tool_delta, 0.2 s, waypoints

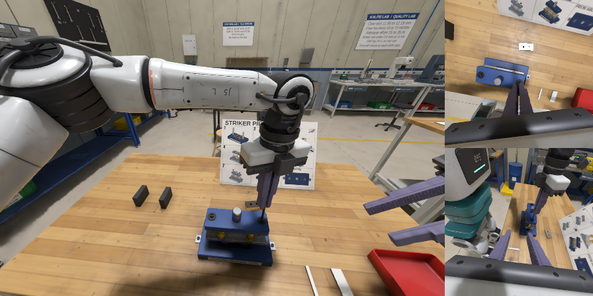R 284 241 156, -77 64 7, 9 0 100, 45. L 104 305 251, 0 100 0, 97 0 26, 5. Base. Camera 499, 0 51 86, 100 0 0

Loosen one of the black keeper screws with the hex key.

R500500500 L499499501500500466495 B500500500
